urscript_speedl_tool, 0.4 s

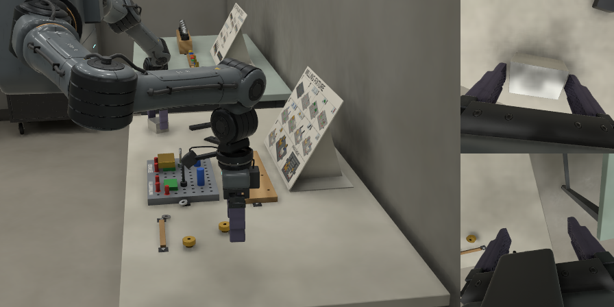R 0 593 1179, 0 100 0, 4 0 -100, 94. L -281 763 2347, -1 100 0, 50 0 -86, 94. Base. Camera 793, -1 35 93, 100 2 0

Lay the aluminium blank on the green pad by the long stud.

speedl(in_tool([0.000, 0.000, 0.000, 0.00, 0.00, 0.00]), a=5) # right
rq_move(0) # right
speedl(in_tool([0.000, -0.001, 0.000, 0.00, 0.00, 0.00]), a=5) # left
rq_move(109) # left
set_base([0.000, 0.000, 0.000])
